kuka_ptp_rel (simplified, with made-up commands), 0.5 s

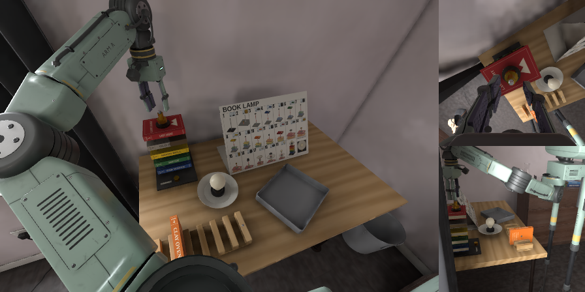R joints -40 108 72 75 -105 -111 -11, 780 -2 324, -1 0 -100, -50 -87 1, 43. Torso joints 609. Base. Head -20 44. Camera 233 -27 622, 68 -24 -70, -33 -94 0

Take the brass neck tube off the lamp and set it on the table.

PTP_REL {A1 -2.12, A2 0.21, A3 4.08, A4 3.60, A5 -1.84, A6 5.20, A7 -0.38}
GRIP(25.4)
